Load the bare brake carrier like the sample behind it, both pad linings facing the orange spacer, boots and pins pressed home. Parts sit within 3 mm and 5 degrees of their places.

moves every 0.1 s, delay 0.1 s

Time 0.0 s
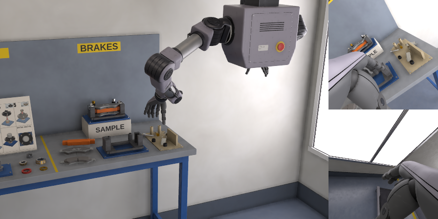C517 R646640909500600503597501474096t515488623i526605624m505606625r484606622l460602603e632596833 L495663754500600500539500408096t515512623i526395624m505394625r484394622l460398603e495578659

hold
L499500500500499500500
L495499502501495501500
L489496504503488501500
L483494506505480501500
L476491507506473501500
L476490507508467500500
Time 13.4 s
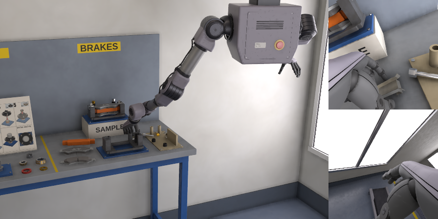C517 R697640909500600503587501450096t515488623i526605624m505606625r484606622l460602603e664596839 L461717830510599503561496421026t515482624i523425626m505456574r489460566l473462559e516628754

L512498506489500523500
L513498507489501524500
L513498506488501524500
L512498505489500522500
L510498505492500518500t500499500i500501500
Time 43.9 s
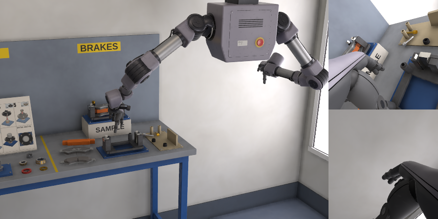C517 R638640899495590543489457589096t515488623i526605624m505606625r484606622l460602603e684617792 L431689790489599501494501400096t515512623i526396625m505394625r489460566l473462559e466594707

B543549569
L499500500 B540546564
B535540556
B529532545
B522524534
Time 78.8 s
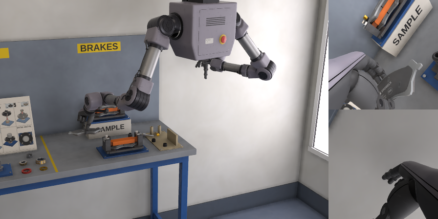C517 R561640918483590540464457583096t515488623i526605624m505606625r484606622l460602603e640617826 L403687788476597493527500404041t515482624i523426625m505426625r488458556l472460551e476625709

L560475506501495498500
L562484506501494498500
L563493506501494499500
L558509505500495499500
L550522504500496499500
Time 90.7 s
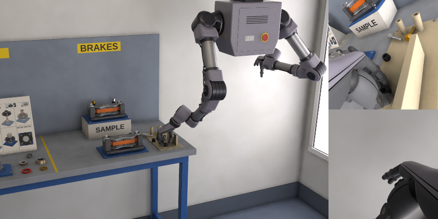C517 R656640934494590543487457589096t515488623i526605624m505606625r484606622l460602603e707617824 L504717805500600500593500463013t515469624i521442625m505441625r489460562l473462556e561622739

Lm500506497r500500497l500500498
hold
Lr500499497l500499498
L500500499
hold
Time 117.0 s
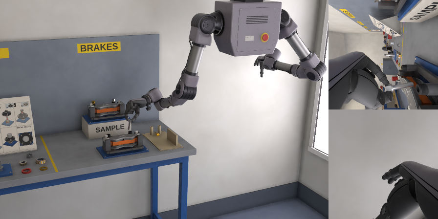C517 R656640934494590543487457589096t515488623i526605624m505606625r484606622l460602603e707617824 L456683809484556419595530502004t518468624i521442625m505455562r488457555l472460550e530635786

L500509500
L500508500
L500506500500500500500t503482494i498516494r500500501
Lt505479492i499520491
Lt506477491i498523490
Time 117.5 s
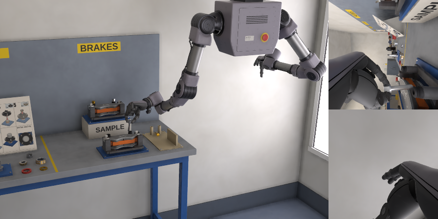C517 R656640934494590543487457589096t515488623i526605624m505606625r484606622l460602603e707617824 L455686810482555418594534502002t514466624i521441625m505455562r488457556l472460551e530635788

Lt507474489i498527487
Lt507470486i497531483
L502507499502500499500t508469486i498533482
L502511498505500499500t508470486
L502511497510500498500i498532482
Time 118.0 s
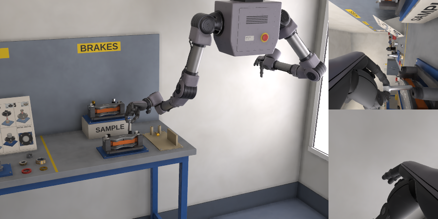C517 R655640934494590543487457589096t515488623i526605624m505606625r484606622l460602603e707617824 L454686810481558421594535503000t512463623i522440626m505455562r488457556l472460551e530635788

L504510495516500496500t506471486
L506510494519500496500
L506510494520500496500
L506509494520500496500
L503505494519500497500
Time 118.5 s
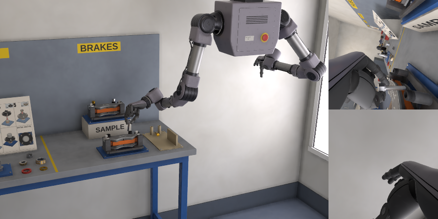C517 R656640934494590543487457589096t515488623i526605624m505606625r484606622l460602603e708617824 L456689809484580442595529513000t506461621i521442625m505455562r488457556l472460551e531635775

L500501495520500497500t513476490i498527486
L500501496520500497500t512482494i498521491r500500499
L499499497520500498500t512490497i499512495l500500499
L499498497519500499500t512488497
L500499496517500499500t510487496i499513495
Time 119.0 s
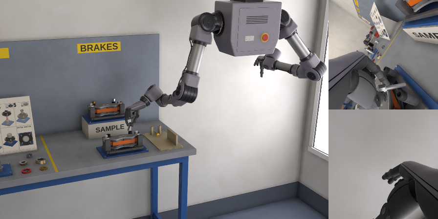C517 R656640934494590543487457589096t515488623i526605624m505606625r484606622l460602603e708617824 L455690808487595473596519521001t510464623i521442625m505455562r488457555l472460550e528630759

L500500497516500498500
L499500499510500499500t505485495i499513495l500500501
Lt504485495
hold
hold
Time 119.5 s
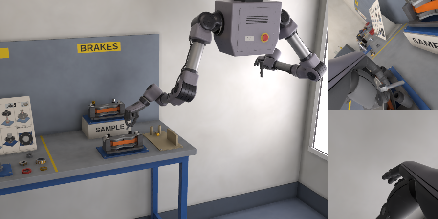C517 R656640934494590543487457589096t515488623i526605624m505606625r484606622l460602603e708617824 L455690808488598488596515524001t512464623i521441625m505455562r488457555l472460551e526627752

L500495501494502496500
L500490502487503493500t503488496i499511496r500500501
L499487504483504491500
L499488504480504489500t503490497i499509497
L499491504479505488500t503491498i499508498
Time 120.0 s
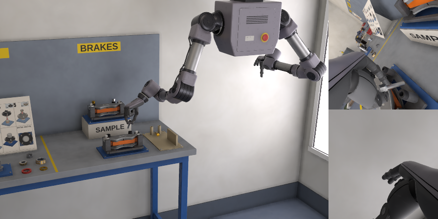C517 R656640934494590543487457589096t515488623i526605624m505606625r484606622l460602603e707617824 L456686808499594466598507516001t511464623i521441626m505455562r488457556l472460551e523629759

L499496504479505489500t504490497i500509497
L500501503479505489500t503492498i499507498
L500504504479504489500i499508497
L500504504481504490500
L500504503484504491500
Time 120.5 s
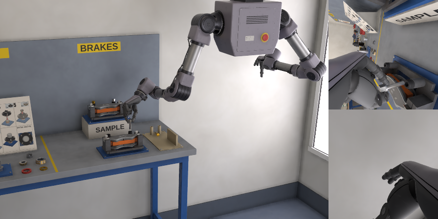C517 R656640934494590543487457589096t515488623i526605624m505606625r484606622l460602603e707617824 L456685809512574434599491508001t511464623i522441626m505455562r488457556l472460551e521632777

L500503501490503495500i500507498
hold
hold
hold
L500501500500500502500
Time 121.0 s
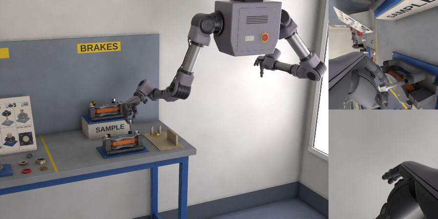C517 R656640934494590543487457589096t515488623i526605624m505606625r484606622l460602603e707617824 L456686809513568428599488507001t511464623i522440626m505455562r488457556l472460551e522633782

L500503500500500505500
L501506500
L500507500
L499507500
L500506500
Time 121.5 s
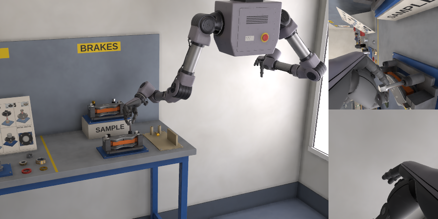C517 R656640934494590543487457589096t515488623i526605624m505606625r484606622l460602603e707617824 L456688809510568427599492507001t511464623i522440626m505455562r488457556l472460551e523633782

L500504500
hold
Lt502493498
hold
L500500500
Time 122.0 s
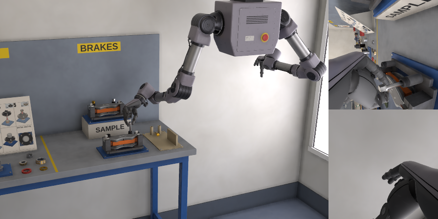C517 R656640934494590543487457589096t515488623i526605624m505606625r484606622l460602603e707617824 L456689809510568428599492507001t511464623i522440626m505455562r488457556l472460551e523633783

L500504500
L500508500
L501509500
L501509500t502495498i500506498
L500506500t501498500i500502500
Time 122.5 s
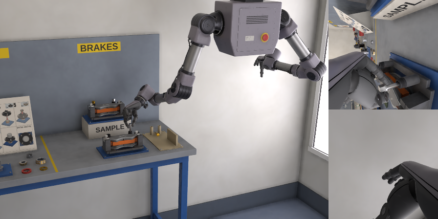C517 R656640934494590543487457589096t515488623i526605624m505606625r484606622l460602603e707617824 L456692809510568428599492507001t510464623i522440626m505455562r488457556l472460551e524633784

Lt501500500i500499500
L501503499t501500500
Lt500501500i500499500
Lt500499500i500501500
Lt500501500i500499500
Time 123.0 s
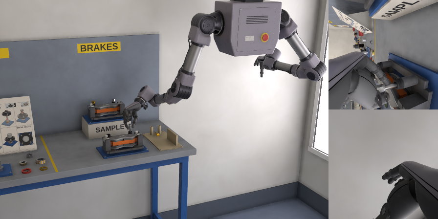C517 R656640934494590543487457589096t515488623i526605624m505606625r484606622l460602603e707617824 L456694809510568428599492507004t510466624i522439626m505455562r488457556l472460551e524634785

Lt500504500i500495500m500500501
Lt503510500i501491499m500501505r500502504l500501504
Lt503512500i501490499m500501506r500501505l501503505
Lt503509501m500500506r500501505l501502506
Lt502505501i500497500m500500506r500501505l500501504
Lm500500505r500501504l500500503
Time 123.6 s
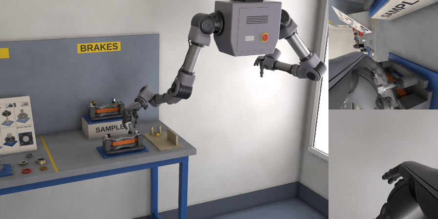C517 R656640934494590543487457589096t515488623i526605624m505606625r484606622l460602603e708617824 L456694809510568428599492507021t514478624i523428625m505456569r488458561l473462557e524634784

Lt501500500i500501500m500501504r500501504l500500502
hold
Ll500500501
Lm500500501
hold
L500498500504500501500t500504500i500496500
L500495499512499502500t500507500i500493500
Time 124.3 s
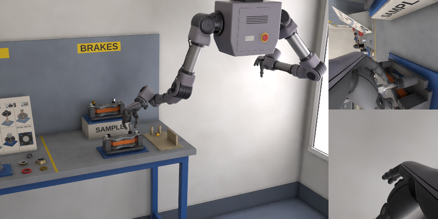C517 R656640934494590543487457589096t515488623i526605624m505606625r484606622l460602603e708617824 L456693809510570429599492507021t515479624i523428625m505457574r489459566l473462559e524634783

L500491497519499503500
L499489497524499504500
L500488497527499505500
L500489497527499505500
L500490497525499504500
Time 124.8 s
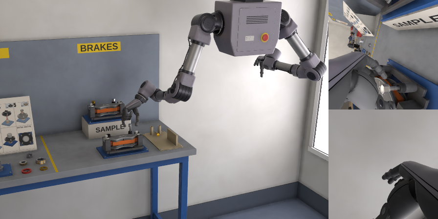C517 R656640934494590543487457589096t515488623i526605624m505606625r484606622l460602603e708617824 L456689809505591459600497506031t515485624i523422625m505457574r489459566l473462559e521628759

L500491498522500503500
L500494498516500502500
L500497499509500501500
hold
hold
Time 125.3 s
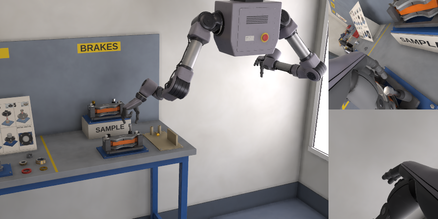C517 R656640934494590543487457589096t515488623i526605624m505606625r484606622l460602603e708617824 L455687809501599487600500506031t515485624i523422625m505457574r489459566l473462559e518620746

hold
Lt500501500i500498501m500500501
L500500500t500507501i501492502m500499512
Lt500516501i502482501m500488533
Lt500523499i502479499m500458547
Lt501520498i502482497m500444537
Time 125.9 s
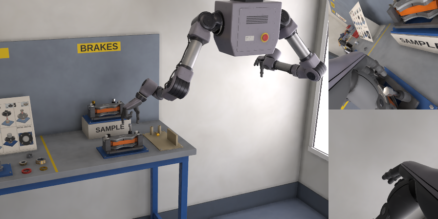C517 R656640934494590543487457589096t515488623i526605624m505606625r484606622l460602603e707617824 L455687809501599487600500506060t514500625i525405627m505446608r489459566l473462559e518620746

Lm500454518
Lm500471503
hold
Li500499500
hold
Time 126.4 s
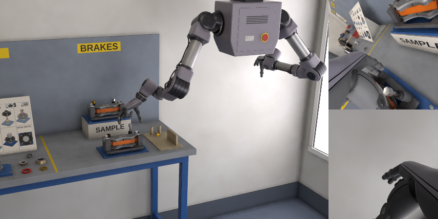C517 R656640934494590543487457589096t515488623i526605624m505606625r484606622l460602603e707617824 L455687809501599487600500506096t515512623i526394624m505394626r489459566l473462559e518621746

hold
hold
L500501500t500494502i500503501m500503500
L500502500t500490501i499506501m500506499
L500502500t500487501i499509501m500509500
L500502500t500488500i499510500m500510500
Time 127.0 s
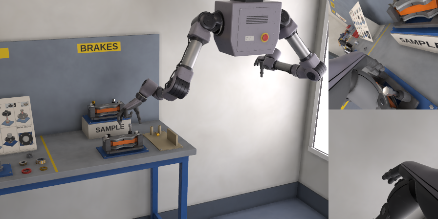C517 R656640934494590543487457589096t515488623i526605624m505606625r484606622l460602603e707617824 L455687809501599487600500506087t516502625i525401626m505399625r489459566l473462559e518621746

L500502500t499490500i499510500m500511500
L501502500499500500500t499490500i499510500m500511500
L501502500t500494500i499510500m500511500
L500503500t500494500i499509500m500510500
L500503499i500504500m500505500
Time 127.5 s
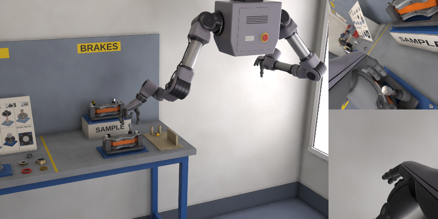C517 R656640934494590543487457589096t515488623i526605624m505606625r484606622l460602603e707617824 L456688809501599486600500506058t515490625i524416625m505416625r489459566l473462559e519622747

L500502499500500501500t500498500m500501500
L500502499t501488499i500506500m500505499r500500499l500500499
L500502500t500499500i500502500m500502500r500501500l500501500
Lt500491499i500506499m500506499r500500499l500500499
Lt499505500i500498500m500499500r500500501l500500501
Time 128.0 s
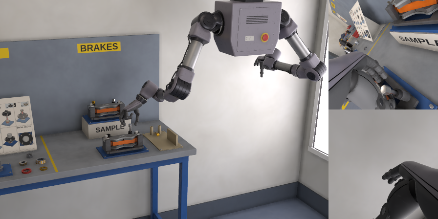C517 R656640934494590543487457589096t515488623i526605624m505606625r484606622l460602603e707617824 L456689809500599486600500506044t515481624i523422625m505422625r489460565l473463559e520622747

Lt499500500i500502500m500501500
Lt500498500i500504500m500503500
hold
Lt500496500i500505500m500504500
Lt500496500i500504500m500504500
Lt500496500i500504500m500504500
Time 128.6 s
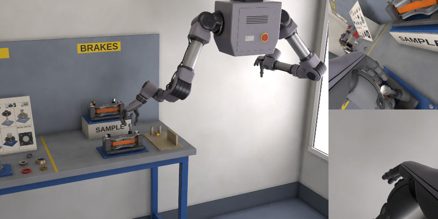C517 R656640934494590543487457589096t515488623i526605624m505606625r484606622l460602603e707617824 L456689809500599486600500506035t515478624i523428625m505427625r489460566l473462560e520622747

Li500505500m500504500
Lt500496500i500504500m500504500
Li500504500m500504500
Lt500496500i500504500m500504500
Lt500496500i500504500m500504500
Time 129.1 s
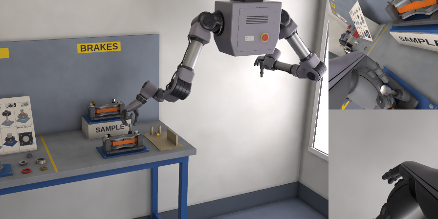C517 R656640934494590543487457589096t515488623i526605624m505606625r484606622l460602603e707617824 L456689809500599486600500506025t515473624i522434625m505433625r489460566l473462560e520622747

Lt500496500i500504500m500504500
Lt500496500i500504500m500504500
Lt500496500i500504500m500504500
Lt500496500i500505500m500504500
Lt500496500i500505500m500504500
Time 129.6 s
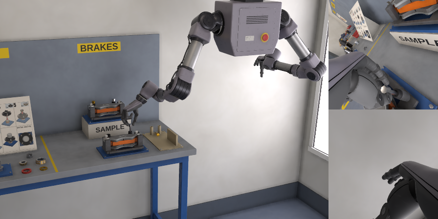C517 R656640934494590543487457589096t515488623i526605624m505606625r484606622l460602603e707617824 L456689809500599486600500506014t515468624i522440625m505438625r489460566l473462560e520622747

Lt500500499i500501500m500499500
Lt501489496i500505498m500504498r500500499l500500499
Lt502477491i499510495m500509495r500500497l500500497
Lt503474490i499512495m500512495
Lt502482494i499508497m500510496r500500497
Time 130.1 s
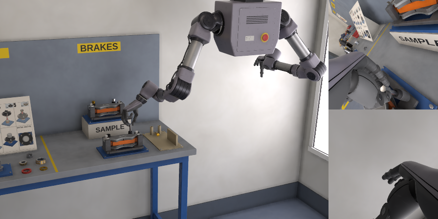C517 R656640934494590543487457589096t515488623i526605624m505606625r484606622l460602603e707617824 L456689809500599486600500506007t516463623i521443624m505439625r489460564l473462558e520622747

Lm500511495r500500497l500500498
Ll500500498
Lt501484494r500500497l500500498
Lr500500497l500500498
L500501499
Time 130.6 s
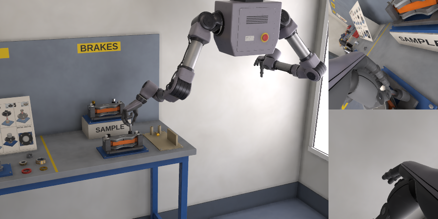C517 R656640934494590543487457589096t515488623i526605624m505606625r484606622l460602603e707617824 L456689809500599486600500506007t516463623i521443624m505439625r489460560l473462555e520622747

L500504500r500499497l500499498
L500507501
L501511501t501481493i499509497m500512495l500499498
L501513500t501479491i499510496m500514494r500499499
L501513500t502476489i499512495m500515493l500499498
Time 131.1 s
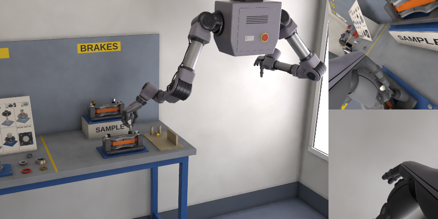C517 R656640934494590543487457589096t515488623i526605624m505606625r484606622l460602603e707617824 L455692810500599486600501506006t515463623i521444624m505439625r488458557l473461552e521624749

L501516499r500499499
L502518497i499509496l500499499
L502519497t504475488i499510496m500513494
L501517497
L501516497
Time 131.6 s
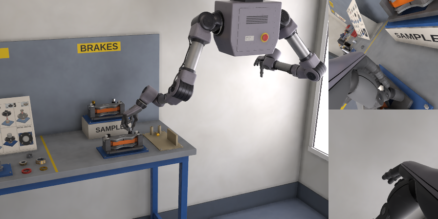C517 R656640934494590543487457589096t515488623i526605624m505606625r484606622l460602603e707617824 L455698810500599486600501506005t515463623i521446623m505440624r488457556l472460551e523626752

L502513497
L503511497
L503506496
L503502496t502480493i500506498m500509497
L502501496t501493498i500503499m500503499
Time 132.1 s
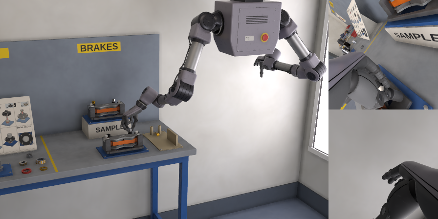C517 R656640934494590543487457589096t515488623i526605624m505606625r484606622l460602603e707617824 L455698810500599486600501506005t516463623i521446623m505440624r488457556l472460551e523626752

L502500497t500501500i500501499m500501499
Lt500501500i500501499m500500499
L501501498t499501500i500501499
Lt499501499i500500499m500500499
Lt499503500i500498500m500498500
Lt500509500i501491501m500493500r500501503l500501502
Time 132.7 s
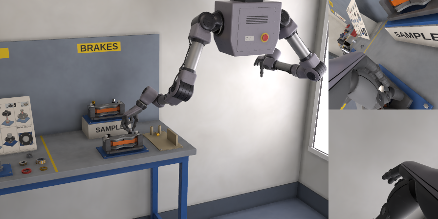C517 R656640934494590543487457589096t515488623i526605624m505606625r484606622l460602603e708617824 L455698810500599486600501506012t515467623i521443623m505437624r488457556l472460551e523626751

Lt500510501i501487502m500490501r500502506l501502505
Li501486502m500494501r500502508l501502507
Lt500503501i501493501m500498501
Li500499501r500500504l500500504
Li500501500r500500503
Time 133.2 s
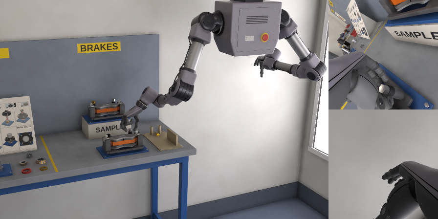C517 R656640934494590543487457589096t515488623i526605624m505606625r484606622l460602603e708617824 L456698809500599486600500506031t515476624i523430626m505430625r489460564l473462558e523626751

hold
hold
L500491501
L500481502
L499476502
L500478501
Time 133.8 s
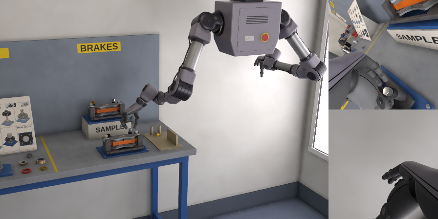C517 R656640934494590543487457589096t515488623i526605624m505606625r484606622l460602603e708617824 L456691810500599486600501506031t515476624i523430625m505430625r489460566l473462559e521624749

L500486501
hold
L500500500
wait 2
L500500500t500504501i501495501m500504498
Lt499515502i501484502m500517487
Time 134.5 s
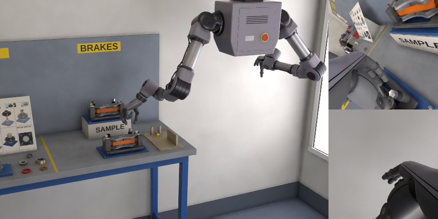C517 R656640934494590543487457589096t515488623i526605624m505606625r484606622l460602603e708617824 L456688810500599486600500506031t515476624i523430625m505430625r489460566l473462559e519622748

Lt500527501i503473501m500526467
Lt500531498i503472498m500520461
Lt501523497i502481497m500509468
Lt500512497m500501480
Lm500501490
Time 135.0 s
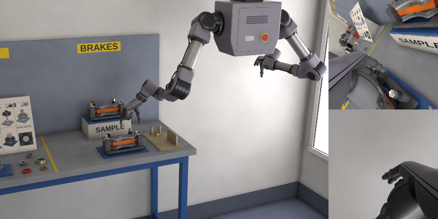C517 R656640934494590543487457589096t515488623i526605624m505606625r484606622l460602603e708617824 L456688810500599486600500506068t515510624i526397625m505456582r489460566l473462559e519622748

Lm500500495
hold
Lt500494501i500504501
L502501501501499500500t500490501i499508501
L504502503502498500500t500488501i499511501
L508503505504497500500t500489500i499511500
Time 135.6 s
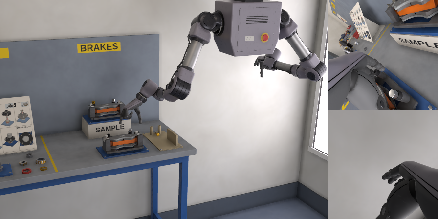C517 R656640934494590543487457589096t515488623i526605624m505606625r484606622l460602603e707617824 L456688810500599486600500507060t515505624i525402626m505456574r489460566l473462559e520623748

L511504506506496500500t500489500i499511500
L515506507508495501500t500489500i499511500
L518508510510494501500t500489500i499511500
L520509511511493501500t500489500i499511500
L521509512512492501500t500489500i499511500
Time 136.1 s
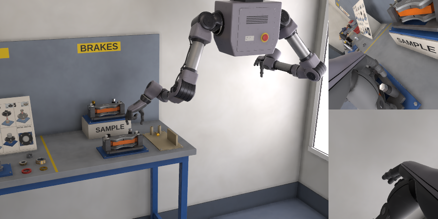C517 R656640934494590543487457589096t515488623i526605624m505606625r484606622l460602603e707617824 L463691815500600500599500515035t515488624i524419626m505456574r489460566l473462559e528626749

L523510513512492501500t500491500i499511500
L524510513512492501500t500493500i500505500
L524511513513492501500t500494500i500505500
L523511513513492501500t500497500i499507499m500500499
L523510513512492501500t500502500i500501500m500501500
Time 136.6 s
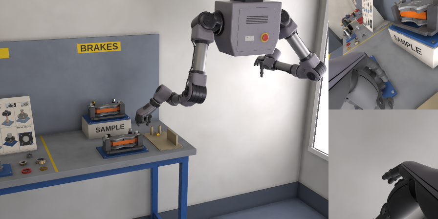C517 R656640934494590543487457589096t515488623i526605624m505606625r484606622l460602603e707617824 L475696823496598522595497530017t515476624i522431626m505456574r489460566l473462559e543630751

L524510513513491501500t500499500i500501500
L524511513513492501500t500494499i499505499
L522511512512492501500t501482496i498517495m500500497r500500497l500500498
L522510512512492501500t500499500i500499500m500499500r500501500l500500501
L520509511511493501500r500500501l500500501
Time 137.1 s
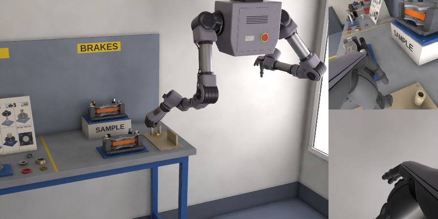C517 R656640934494590543487457589096t515488623i526605624m505606625r484606622l460602603e707617824 L487701830490590541590491543001t516466622i521444623m505457573r489460565l473462558e557631756

L518509510509494501500
L514507508507495501500
L510505506506497500500
L508503504505498500500
hold
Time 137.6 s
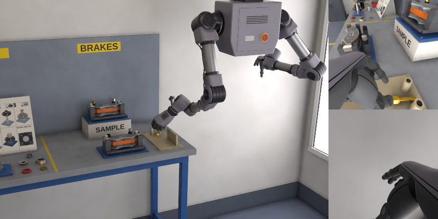C517 R656640934494590543487457589096t515488623i526605624m505606625r484606622l460602603e707617824 L494705835484584553586486549014t515474624i522433625m505456574r489460566l473462560e564631758

L502501501
hold
hold
L499508503
L497516506500499500500
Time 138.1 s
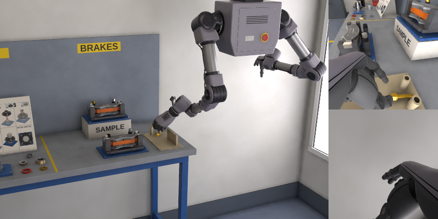C517 R656640934494590543487457589096t515488623i526605624m505606625r484606622l460602603e707617824 L495705836484583554586485549014t515474624i522433625m505456574r489460567l473462560e564632759

L496523509
L496525510
L497522508
L498515506
L500508502
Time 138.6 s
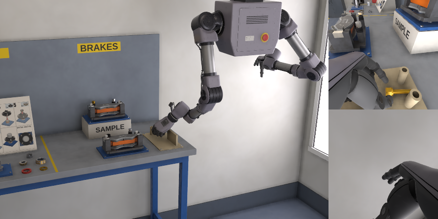C517 R656640934494590543487457589096t515488623i526605624m505606625r484606622l460602603e707617824 L493716840483583554585485550014t515474624i522433625m505456574r489460567l473462560e559634767

hold
hold
Lt500499500i500501500
L500500500t500496500i500504500
hold
Lt500496500i500504500
